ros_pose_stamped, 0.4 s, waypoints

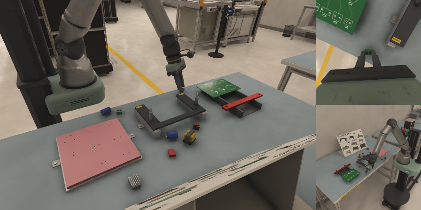R 459 -234 34, 17 -29 -94, -86 -51 0, 20. Base. Camera -47 -851 460, 43 70 -56, 86 -51 2
pose: {position: {x: 0.4593, y: -0.2340, z: 0.0340}, orientation: {x: 0.855, y: -0.488, z: 0.151, w: 0.086}}
gripper: {position: 0.0200}
base: {forward: 0.0000, left: 0.0000, turn_left: 0.000}

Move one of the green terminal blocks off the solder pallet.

pose: {position: {x: 0.4587, y: -0.2348, z: 0.0255}, orientation: {x: 0.855, y: -0.488, z: 0.152, w: 0.086}}
gripper: {position: 0.0135}
